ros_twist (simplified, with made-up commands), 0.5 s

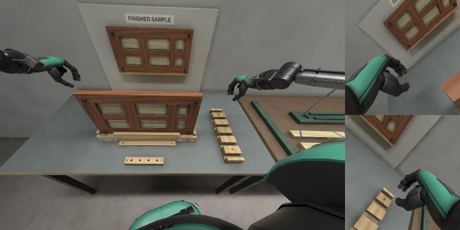R 465 -460 992, 18 -2 -98, 97 -14 18, 24, tips 15 27 125, 24 66 126, 6 66 126, -10 40 66, -21 39 59. L 676 235 1055, 26 -13 -96, -85 44 -29, 24, tips 15 -27 124, 24 -66 126, 6 -66 126, -10 -40 66, -21 -39 59. Base. Head -18 41. Camera 122 -26 1325, 65 -23 -72, -31 -95 3

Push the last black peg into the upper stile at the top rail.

right_twist: {linear: {x: 0.000, y: 0.000, z: 0.000}, angular: {x: 0.00, y: 0.00, z: 0.00}}
right_gripper: {position: 0.024}
right_thumb: {thumb_x: 0.000, thumb_y: 0.000, thumb_z: 0.000}
right_index: {index_x: 0.000, index_y: 0.000, index_z: 0.000}
right_middle: {middle_x: 0.000, middle_y: 0.000, middle_z: 0.000}
right_ring: {ring_x: 0.000, ring_y: 0.000, ring_z: 0.000}
right_little: {little_x: 0.000, little_y: 0.000, little_z: 0.000}
left_twist: {linear: {x: 0.042, y: 0.072, z: -0.107}, angular: {x: 0.07, y: 0.17, z: -0.01}}
left_gripper: {position: 0.025}
left_thumb: {thumb_x: 0.000, thumb_y: 0.000, thumb_z: 0.000}
left_index: {index_x: 0.000, index_y: 0.000, index_z: 0.000}
left_middle: {middle_x: 0.000, middle_y: 0.000, middle_z: 0.000}
left_ring: {ring_x: 0.000, ring_y: 0.000, ring_z: 0.000}
left_little: {little_x: 0.000, little_y: 0.000, little_z: 0.000}
cmd_vel: {linear: {x: 0.000, y: 0.000}, angular: {z: 0.000}}
head: {pan: 0.00, tilt: 0.00}
